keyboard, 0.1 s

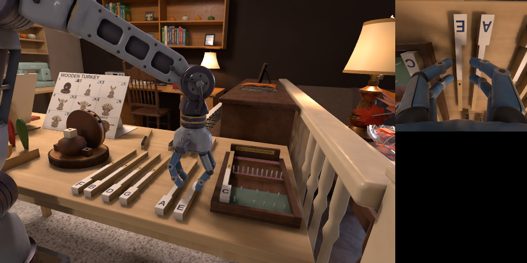R -6 296 495, 0 100 1, -97 -1 26, 31, tips 18 -23 147, 18 24 147, -18 24 146, -18 -24 147. Camera 344, 1 31 95, 100 -3 0

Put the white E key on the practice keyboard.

> f6 x9 thumb 0 1 0
